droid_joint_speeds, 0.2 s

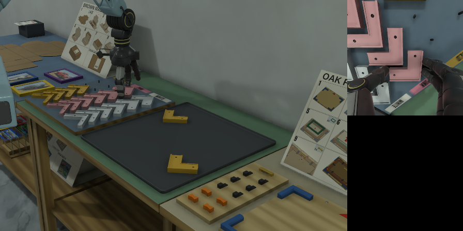R joints -48 55 -10 87 12 37 -26, 625 505 41, 2 1 -100, 51 86 2, 82, tips 0 -53 176, 30 50 178, 0 52 178, -30 113 166. Torso joints 562. Base. Camera 117 -1204 693, 36 85 -40, 92 -39 1

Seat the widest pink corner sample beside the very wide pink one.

[0.00, 0.01, 0.00, -0.01, 0.00, 0.00, 0.00, 0.57, 0.000, -0.008, 0.000, 0.000, 0.006, 0.000, 0.000, 0.006, 0.000, 0.000, 0.000, 0.000, 0.000, 0.000, 0.000, 0.00]
